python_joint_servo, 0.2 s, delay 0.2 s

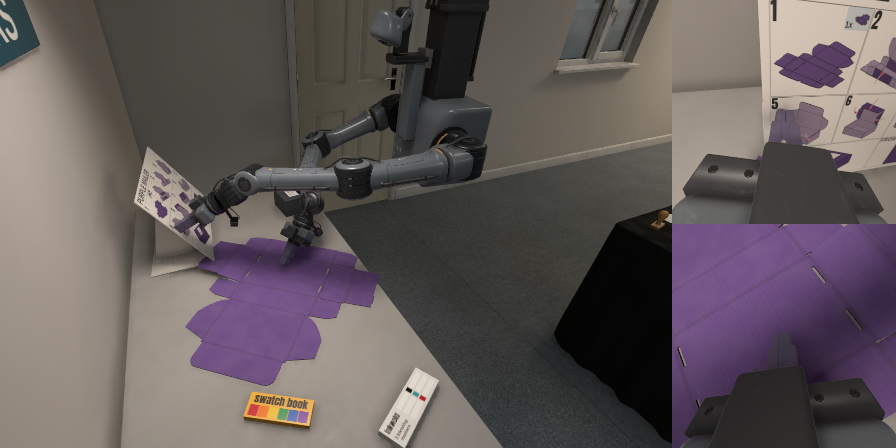R joints 68 7 -85 83 -46 -41 104, 562 154 21, 53 40 -75, 60 -80 0, 0. L joints 88 9 -99 43 -30 -17 108, 856 74 152, 82 -15 -55, -18 -98 0, 0. Torso joints 299. Base. Camera 660 1065 760, -24 -80 -55, -96 27 2
right.servo_j([1.195, 0.114, -1.477, 1.451, -0.807, -0.724, 1.823])
right.gripper.move(0.000)
left.servo_j([1.540, 0.152, -1.724, 0.745, -0.520, -0.291, 1.890])
left.gripper.move(0.000)
torso.move(0.299)
base.move(0.000, 0.000, 0.000)

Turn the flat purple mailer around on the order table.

right.servo_j([1.184, 0.108, -1.481, 1.443, -0.826, -0.711, 1.828])
left.servo_j([1.531, 0.131, -1.728, 0.695, -0.508, -0.274, 1.876])
left.gripper.move(0.005)
torso.move(0.298)
